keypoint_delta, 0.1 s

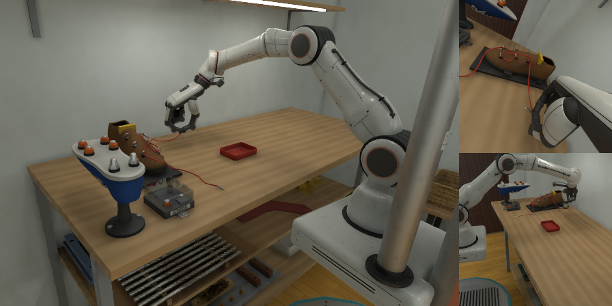R -164 382 1131, 0 100 0, -95 0 -31, 0, tips 24 58 154, 26 76 156, 10 63 92, -14 61 82, -30 58 74. Base. Camera 445, 2 37 93, 100 -4 0

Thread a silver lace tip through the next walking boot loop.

R473490478501500502501500503t500503499i500497499m500500501r500500500l500500501 B500500500
